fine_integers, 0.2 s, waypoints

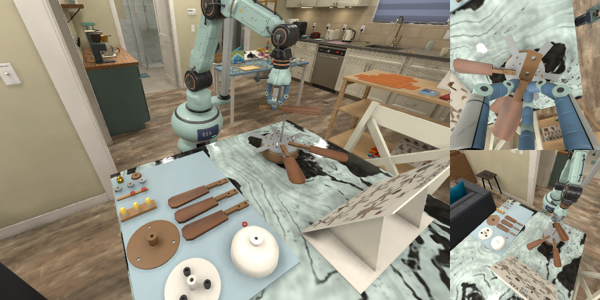R 471 111 250, 1 0 -100, -59 81 -1, 9, tips 0 -19 145, 10 6 142, 0 7 144. Base. Camera 1032 -483 574, -70 43 -57, 53 85 0
47101,11105,24957,-9703,29792,-103,876,0,-1919,14541,979,568,14173,3,663,14371,0,0,0

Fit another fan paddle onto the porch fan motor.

47284,17124,25057,-14499,27807,42,2212,0,883,12932,-1522,-879,12114,2682,-1538,11377,-3,3,1
